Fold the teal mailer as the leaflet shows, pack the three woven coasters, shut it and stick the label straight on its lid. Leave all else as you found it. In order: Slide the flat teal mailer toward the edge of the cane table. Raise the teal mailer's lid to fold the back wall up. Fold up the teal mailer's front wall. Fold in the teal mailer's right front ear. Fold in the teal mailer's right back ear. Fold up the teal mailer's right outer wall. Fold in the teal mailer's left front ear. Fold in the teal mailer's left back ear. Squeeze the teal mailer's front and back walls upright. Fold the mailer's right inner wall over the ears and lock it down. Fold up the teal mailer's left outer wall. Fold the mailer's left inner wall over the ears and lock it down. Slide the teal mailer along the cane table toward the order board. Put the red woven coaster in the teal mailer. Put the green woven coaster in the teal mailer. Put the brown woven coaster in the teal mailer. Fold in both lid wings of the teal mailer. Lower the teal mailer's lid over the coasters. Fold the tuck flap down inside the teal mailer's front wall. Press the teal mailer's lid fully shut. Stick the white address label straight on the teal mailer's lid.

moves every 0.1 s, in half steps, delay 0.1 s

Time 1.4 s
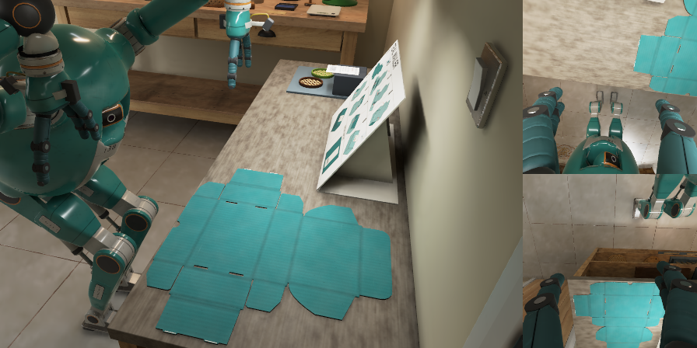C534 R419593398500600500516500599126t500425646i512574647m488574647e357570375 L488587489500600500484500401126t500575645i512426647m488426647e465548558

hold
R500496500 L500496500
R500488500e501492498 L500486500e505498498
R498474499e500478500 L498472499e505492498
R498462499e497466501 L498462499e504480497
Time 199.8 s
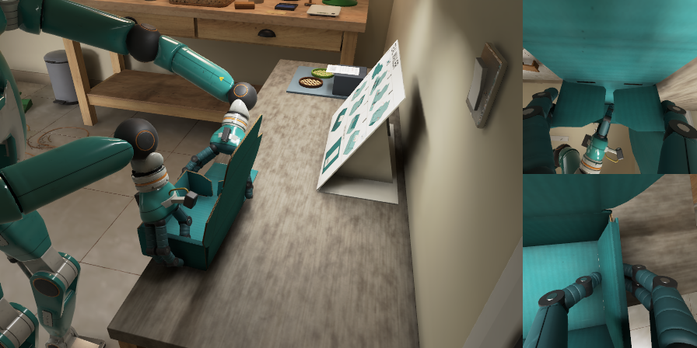C534 R466640386530593478466489407026t500477645i512520646m488520646e392586348 L478635434476562425595500470126t500581642i512421644m488418642e427578510

R512506495498498490500t500494502 Lt500498501
R505506498498498495500t500495502 Lt500497501m500502501
Lt500496501i500501500m500499499
Lt500493503i500504502m500502501
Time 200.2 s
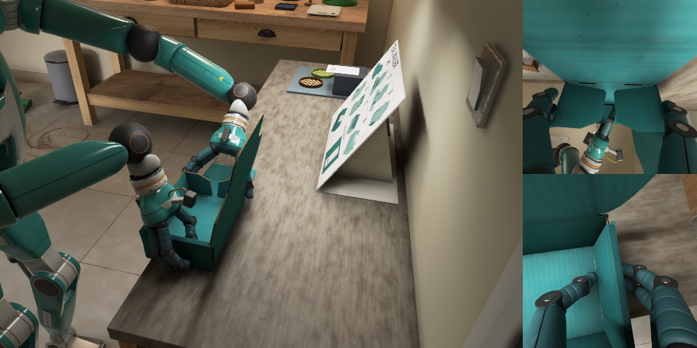C534 R468640385536591478466491406029t500474645i512520646m488520646e391586347 L478636435476562425595500470126t500581642i512421644m488418642e427578510

Rt500497501 Lt500489505i500508503m500507503
Rt500498501 Lt500483507i500513505m500513506
L500502500500500500500t500481506i500514504m500516506
Rt500499501 Lt500491503i500506502m500507503
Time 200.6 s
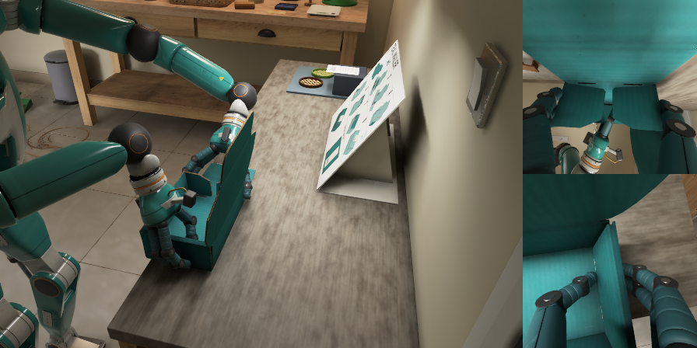C534 R468640385537590478466491406030t500474646i512520646m488520646e391586347 L478635435477562425595500470126t500574645i512428647m488420643e427578510

Lt500493502i500506502m500507503
R501506498501500503500i500495500m500496500 Lt500496501i500502501m500505503
R503502495506492510500t500499500 Lt500498501i500500501m500504503
R502500492508486515500t500500499i500495500m500496500 Lt500499501i500499500m500502502
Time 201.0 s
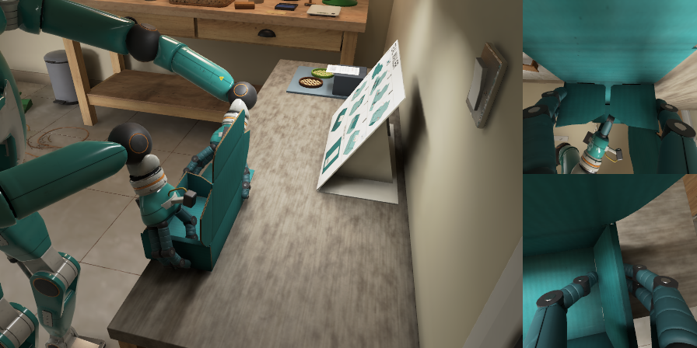C534 R468640385537591479466492406028t500475646i512520646m488520646e391586347 L478635435477562425595500470126t500572646i512431648m488423644e427578510

R502500492506488514500i500495500m500501500 Lt500500501i500498500m500502501
R501500494503496511500t500502500i500499500m500499500 Lt500499500i500498499
R498500495502500505500t500513496i500493497m500492497 Lt500499500i500499499
R498500495501500503500t500523492i500486494m500484494
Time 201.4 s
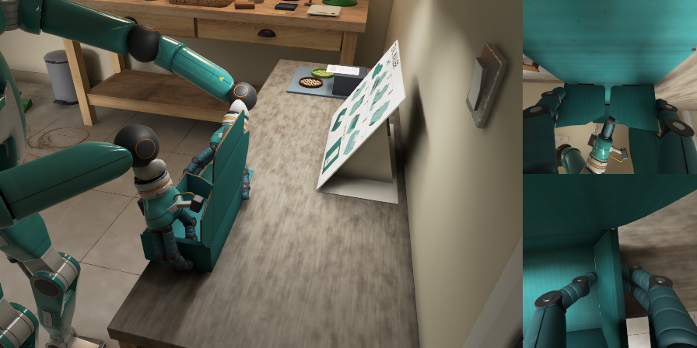C534 R469640384529595485474493404026t500474645i512515647m488518646e392584347 L478636435476562425595500470126t500573646i512429648m488422644e427578510

Rt500527488i500481491m500481492 Lt500500499i500499500m500502501
Rt500517492 Li500499500m500502501
Rt500515494i500483493m500484494
R499500502503500499500 Lt500500501m500501501
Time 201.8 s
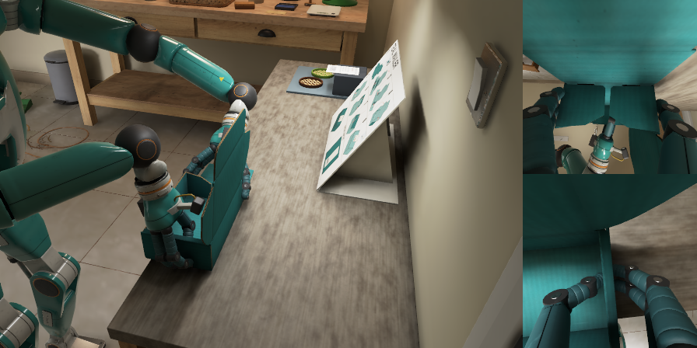C534 R468640383528595485474493404004t500488641i512508644m488509643e392584346 L478636435476562425595500470126t500573645i512428647m488422644e427578510

R498500499509496496500t500516493m500484493 Lt500500501
R499500497515494492500t500518492i500483492m500483492
R500500496518494492500 Lm500502500
R499498497520494493500
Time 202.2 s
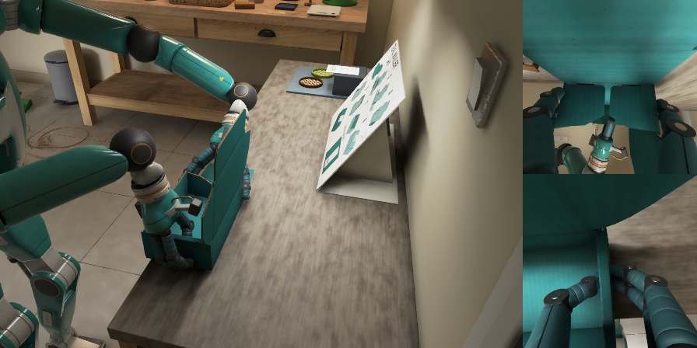C534 R468640383530595492476499403004t500487643i512507644m488508644e390585343 L478636435476562425595500470126t500573646i512428647m488421644e427578510

R499500497518494492500 Lm500501500
R501500498515494492500t500520490
R500500500512496495500
R500500500 Li500499500m500502501
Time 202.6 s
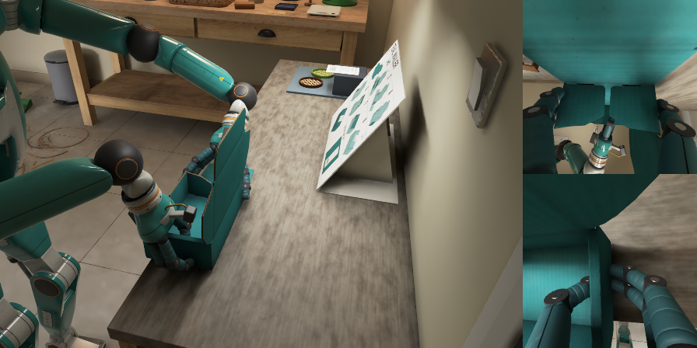C534 R468640382536593505480513403004t500486644i512506644m488507644e385587337 L478636435476562425595500470126t500574646i512428647m488421644e427578510

R500500500503498499500 Lm500502501
hold
hold
hold
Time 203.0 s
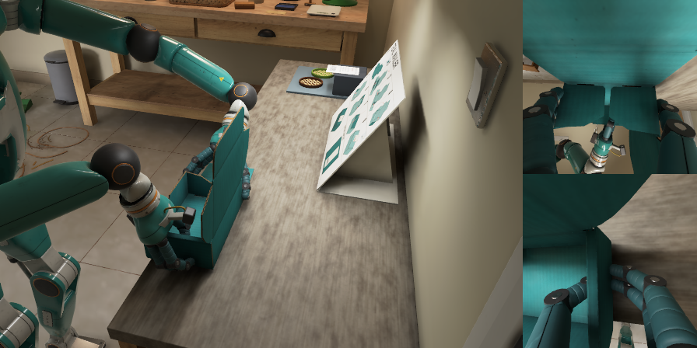C534 R468640382536593508482516403004t500486644i512506644m488507644e384588336 L478636435476562425595500470126t500573646i512427647m488421644e427578510

Rt500516492i500488495m500488495 Lm500501500
Rt500513494i500491496m500491496 Lm500499500
Rt500511496i500492497m500492497 Lt500502499i500498499m500498499
Rt500509497i500493498m500494498 Lt500504498i500497498m500497498
Rt500508497i500495498m500495498 Lt500504498i500496498m500497498
Rt500508497 Lt500504498i500496498
Rt500507497i500496498m500496499 Lt500504498i500496498m500501500
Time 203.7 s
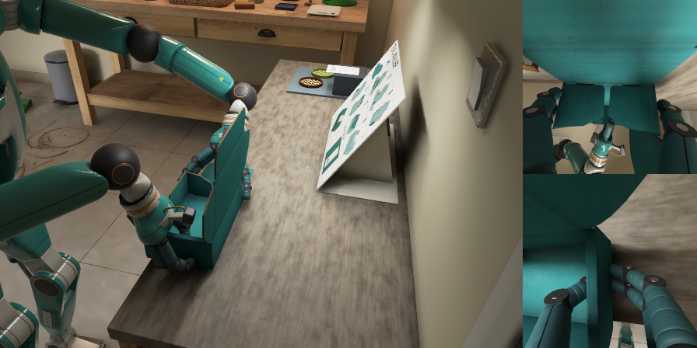C534 R468640383536593508482516403005t500485645i512506645m488507644e384588336 L478636435476562425595500470126t500576644i512425646m488418642e427578510

L500500500m500503502
Rt500508497i500495499m500495499
hold
Rt500507497
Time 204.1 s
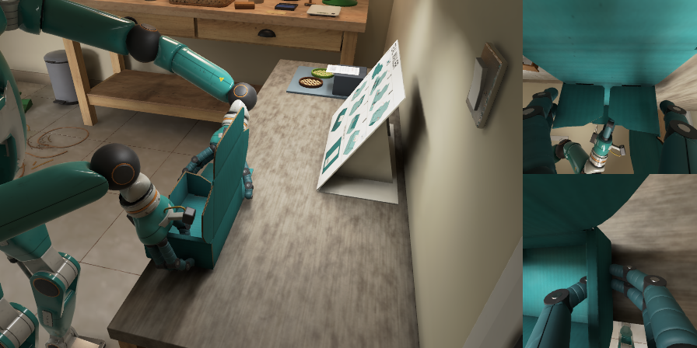C534 R468640383536593509482516403006t500484645i512507645m488507645e384588336 L478636435476562425595500470126t500580642i512421644m488419643e427578510

Rt500508497
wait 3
Rt500511496i500493497m500493497 Lt500503498i500497498m500498498
Rt500519491i500487494m500487494
Rt500524487i500483491m500483491 Lt500502499m500499499
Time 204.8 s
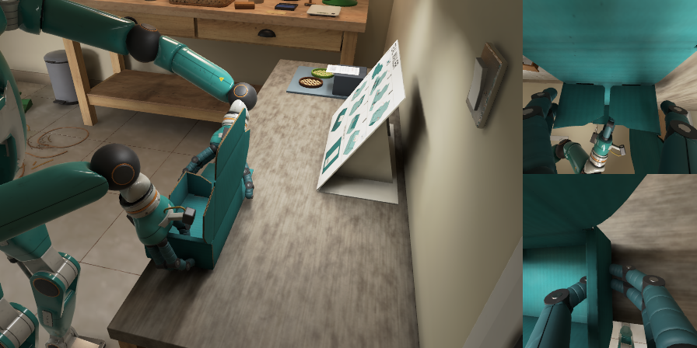C534 R468640382536593508482516403005t500485645i512506646m488507645e384588336 L478636435476562425595500470126t500582642i512420643m488419643e427578510

hold
Rt500524487i500483491m500482491
hold
L500500504500498500500
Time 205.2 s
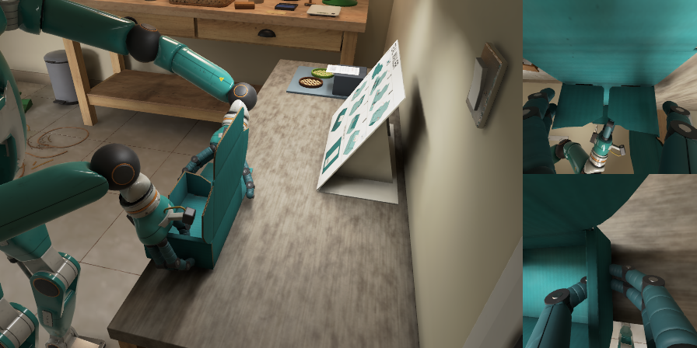C534 R468640382536593508482516403004t500485644i512506645m488506644e384588336 L478636435476562425595500470126t500583641i512418642m488418642e427578510

L502498517500496500500
L505496532503492499500
L506494540504490500500
L505496537504490500500
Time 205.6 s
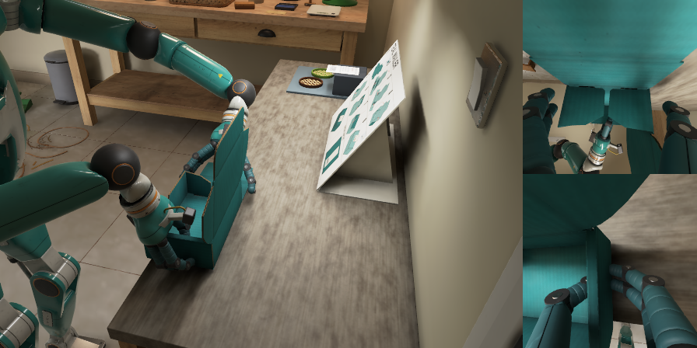C534 R468640383536593508482516403004t500485644i512506645m488506644e384588336 L479635439480563425597500474126t500583641i512418642m488418642e427578514

L504498522
hold
hold
Lt500493504i500505503m500504503
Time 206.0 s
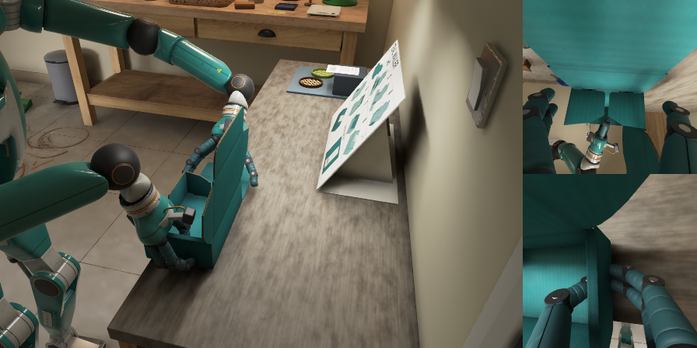C534 R468640382536593508482516403004t500485644i512506645m488506644e384588336 L480635443482564425597500477126t500583641i512418642m488418642e425577519

Lt500486505i500512505m500511505
Li500512504m500512504
Li500510502m500511502
Lt500498500i500512501m500512501
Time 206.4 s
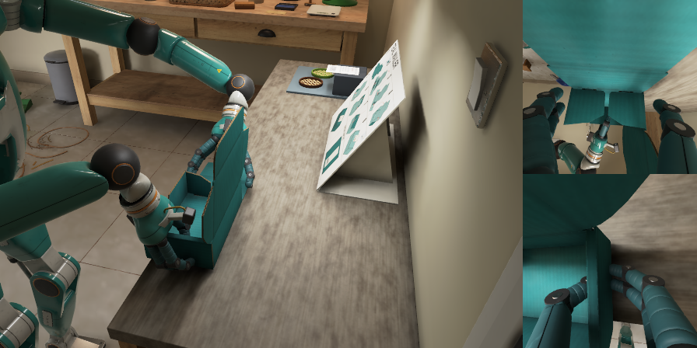C534 R468640383536593508482516403004t500485644i512506645m488506644e384588336 L480635443482564425597500477124t500570646i512429646m488429646e425577519

Lt500499499i500513500m500512500
Lt500496499i500512500m500512500
Lt500490500i500505500m500510500
Lt500489500i500505500m500505500
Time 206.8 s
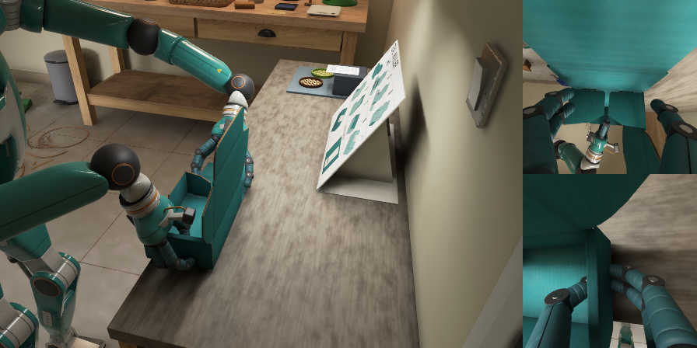C534 R468640382536593508482516403004t500485644i512506645m488506644e384588336 L480635443482564425597500477103t500564645i512444647m488445647e425577519

Lt500490500i500504500m500503500
Lt500497500i500501500
Lt500496501i500507500m500508500
Lt500499500i500502500m500501500
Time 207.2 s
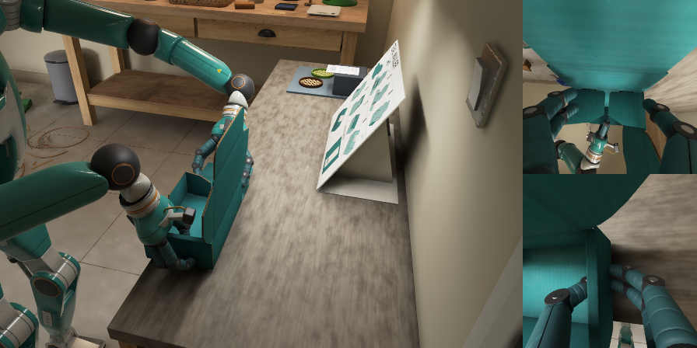C534 R468640382536593508482516403004t500485644i512506645m488506644e384588336 L480635443482564425597500477092t500556646i512446647m488448647e426577519

Lt500497500i500504500m500502500
Li500498500m500497500
L501502498504500500500
L501502498508500502500
L502500496508500502500
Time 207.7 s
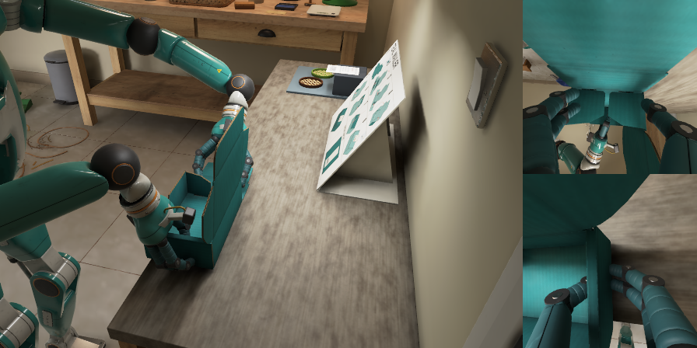C534 R468640383536593508482516403004t500485644i512506645m488506644e384588336 L480635443482565426597501477087t500554646i512449647m488449647e426576519

L504502497508500502500
L504502497508500502500
L502502496508500502500
L502504496508500502500
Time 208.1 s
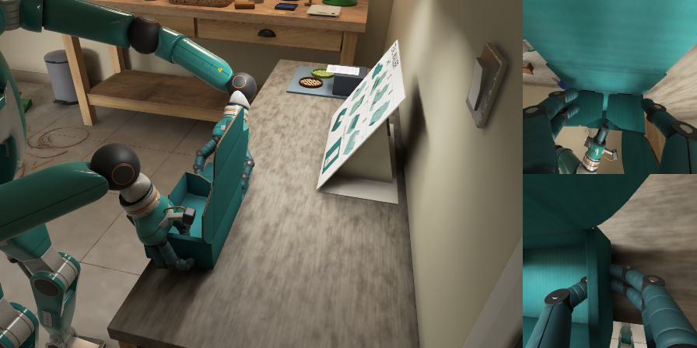C534 R468640382536593508482516403004t500485644i512506645m488506644e384588336 L480635442481569430597504477088t500553646i512448647m488448647e427574516

L502502496508502502500
L502502496509502500500
L504502497508500502500
hold
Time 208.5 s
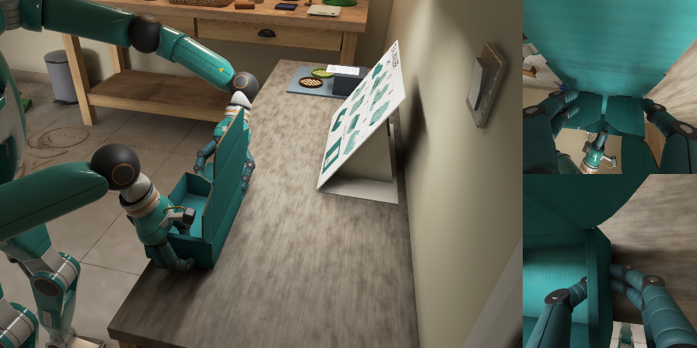C534 R468640382536593508482516403004t500485644i512506645m488506644e384588336 L481636442480573435597506477088t500553646i512448647m488448647e429573513

hold
hold
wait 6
L500502500501500498500
L498506499503500499500
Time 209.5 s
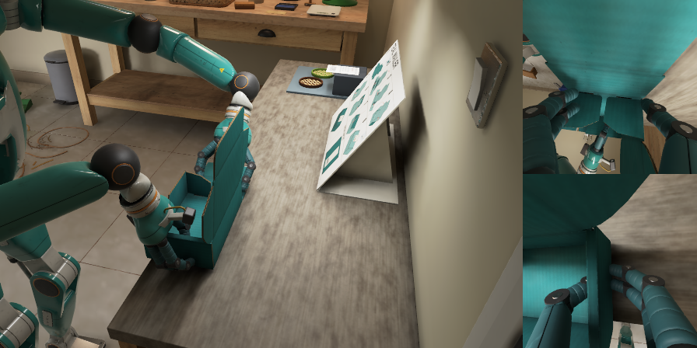C534 R468640382536593508482516403004t500485644i512506645m488506644e384588336 L481636442479574436597507477088t500553646i512448647m488448647e429573512

L498510499504500500500
L499512497505500498500
L500512496
L499508497
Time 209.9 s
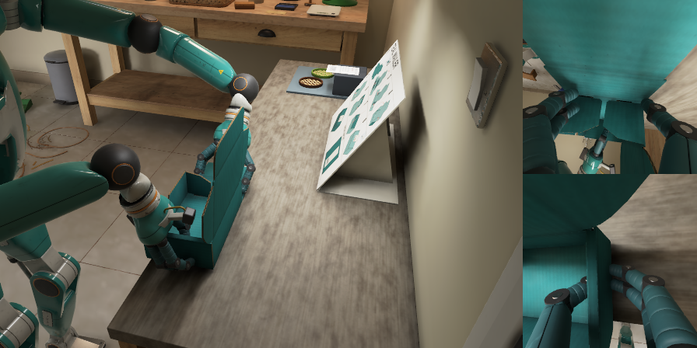C534 R468640382536593508482516403004t500485644i512506645m488506644e384588336 L481638442480576438597507477088t500553646i512448647m488448647e429573512

hold
hold
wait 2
L500504500
L500510500
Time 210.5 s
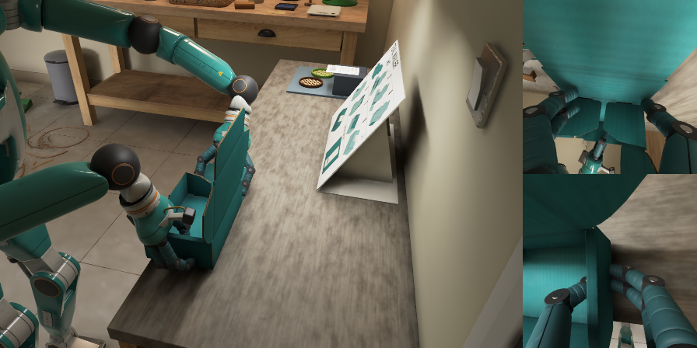C534 R468640382536593508482516403004t500485644i512506645m488506644e384588336 L481639441480576438597507478088t500553646i512448647m488448647e429573511

L500516500
L500520500
L497524501i500501501
L497526501
